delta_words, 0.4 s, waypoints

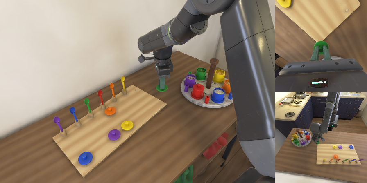R 77 510 650, 0 100 -1, -9 1 100, 14. Base. Camera 631, -4 64 77, 100 7 0

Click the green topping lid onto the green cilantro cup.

R right 122 up 6 away 91 tipaway 0 close 14 B500500500
